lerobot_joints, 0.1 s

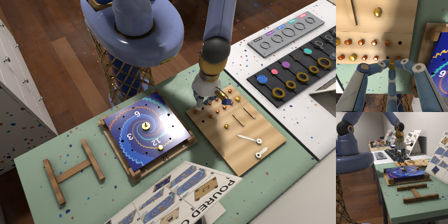R joints -47 44 -48 122 55 39 78, 441 46 63, 1 0 -100, -48 -88 0, 14, tips 0 -15 146, 13 7 145, -13 8 146. Torso joints 585. Base. Camera 721 -294 715, -41 29 -86, 55 83 1
{"j1.pos": -46.6, "j2.pos": 43.8, "j3.pos": -48.2, "j4.pos": 122.3, "j5.pos": 55.1, "j6.pos": 38.9, "j7.pos": 78.3, "grip.pos": 10, "thumb_x.pos": 0.0, "thumb_y.pos": -14.8, "thumb_z.pos": 146.0, "index_x.pos": 12.8, "index_y.pos": 7.5, "index_z.pos": 145.4, "middle_x.pos": -13.0, "middle_y.pos": 7.7, "middle_z.pos": 145.9, "t1.pos": 585.4, "forward.pos": 0.0, "left.pos": 0.0, "turn_left.pos": 0.0}

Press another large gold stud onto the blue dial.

{"j1.pos": -43.8, "j2.pos": 40.0, "j3.pos": -53.2, "j4.pos": 123.6, "j5.pos": 50.6, "j6.pos": 41.8, "j7.pos": 74.6, "grip.pos": 0, "thumb_x.pos": 0.0, "thumb_y.pos": -7.8, "thumb_z.pos": 143.0, "index_x.pos": 4.8, "index_y.pos": 2.5, "index_z.pos": 141.4, "middle_x.pos": -4.0, "middle_y.pos": 2.7, "middle_z.pos": 140.9, "t1.pos": 587.2, "forward.pos": 0.0, "left.pos": 0.0, "turn_left.pos": 0.0}
